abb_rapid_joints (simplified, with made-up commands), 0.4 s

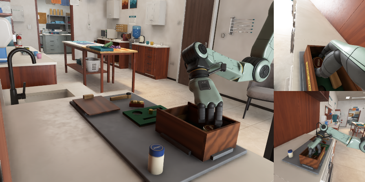R joints -16 18 90 37 -95 -51, 527 274 68, -16 5 -99, 20 98 2, 31, tips 20 21 149, 19 90 150, 9 53 76, -14 51 68. Torso joints 824. Base. Camera 886 868 371, -16 -95 -28, -99 16 4
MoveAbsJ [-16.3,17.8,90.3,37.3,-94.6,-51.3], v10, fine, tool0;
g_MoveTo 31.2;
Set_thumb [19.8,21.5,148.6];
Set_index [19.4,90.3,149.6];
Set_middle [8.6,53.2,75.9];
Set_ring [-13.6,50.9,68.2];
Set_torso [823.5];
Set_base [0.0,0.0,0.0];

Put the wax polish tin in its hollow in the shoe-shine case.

MoveAbsJ [-16.2,17.4,89.1,37.2,-93.2,-52.4], v30, fine, tool0;
g_MoveTo 16.2;
Set_thumb [20.5,34.5,146.8];
Set_index [20.8,77.3,147.7];
Set_middle [8.6,53.2,75.8];
Set_ring [-13.6,50.9,68.1];
Set_base [-0.1,0.0,0.0];
